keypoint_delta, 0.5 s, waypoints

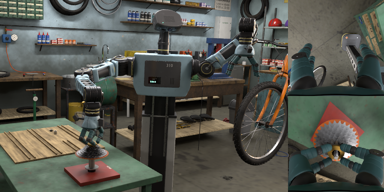R -201 465 1369, 0 100 0, 35 0 94, 15, tips 19 -15 109, 19 16 109, -19 17 109, -19 -17 109. L 470 151 1581, 0 100 0, -100 0 3, 112, tips 19 66 131, 19 -66 131, -19 -66 131, -19 66 131. Base. Camera 595, 1 17 98, 100 -4 0

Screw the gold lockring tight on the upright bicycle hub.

R501502499492499534507499470t500504498i500494496m500493496r500508496 L500500500501500500501500500 B500500500
